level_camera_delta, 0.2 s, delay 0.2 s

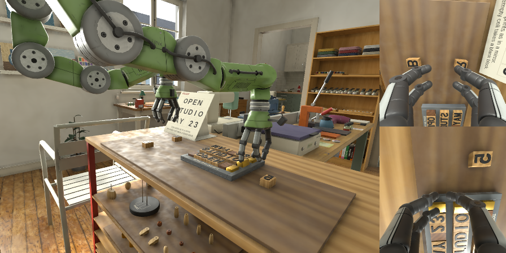R 231 232 673, 1 100 -9, -72 -5 -69, 12, tips 19 -14 147, 18 14 147, -18 60 150, -18 -14 147. L -100 165 937, 1 100 0, 73 -1 68, 43, tips 18 29 147, 18 -30 146, -18 -29 147, -18 29 146. Base. Camera 285, 1 20 98, 100 -3 0

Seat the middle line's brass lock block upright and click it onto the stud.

R506523504503501494500t500500500i500500500m500419476r500500500 L503503502500500500500t500500500i500500500m500500500r500501500 B500500500
